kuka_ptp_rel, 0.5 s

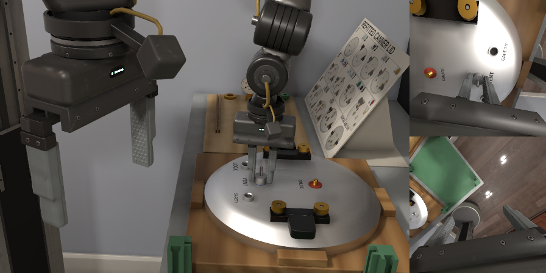R joints 100 44 -113 105 -73 3 150, 502 -329 335, 0 0 -100, 0 -100 0, 110. L joints 74 14 -125 86 -50 -13 -89, 459 154 91, 0 0 -100, -94 -33 0, 23. Torso joints 944. Base. Camera 777 -625 567, -45 78 -43, 86 50 2

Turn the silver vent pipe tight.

R: PTP_REL {A1 -0.09, A2 -0.02, A3 -0.03, A4 -0.08, A5 0.07, A6 -0.05, A7 -0.06}
L: PTP_REL {A1 -0.18, A2 -0.01, A3 0.20, A4 -0.27, A5 -0.09, A6 0.05, A7 -15.46}
L: GRIP(13.9)
